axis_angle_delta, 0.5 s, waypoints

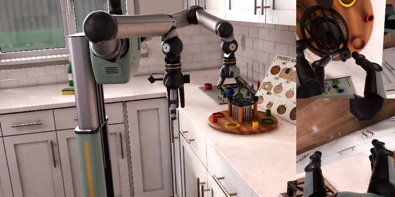R 338 -359 192, 0 0 -100, 0 100 0, 126, tips 0 -75 145, 23 74 147, 0 74 147, -23 74 147. L 565 71 131, 0 0 -100, -100 6 0, 31, tips 0 26 144, 23 -103 129, 0 -24 146, -23 -102 129. Base. Camera 455 -1612 573, -16 95 -26, 99 15 -7

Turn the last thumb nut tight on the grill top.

right position: 0.0 0.0 0.0; rotation: -0.99 -0.07 -0.08 0.2; thumb: 0.0 0.0 0.0; index: 0.0 0.0 0.0; middle: 0.0 0.0 0.0; ring: 0.0 0.0 0.0
left position: 0.0 0.0 0.0; rotation: 0.01 0.01 -1.00 12.7; gripper: 2.0; thumb: 0.0 -0.5 0.0; index: 0.0 0.1 0.0; middle: 0.0 0.7 -0.1; ring: 0.0 0.1 0.0
base: 0.0 0.0 0.0
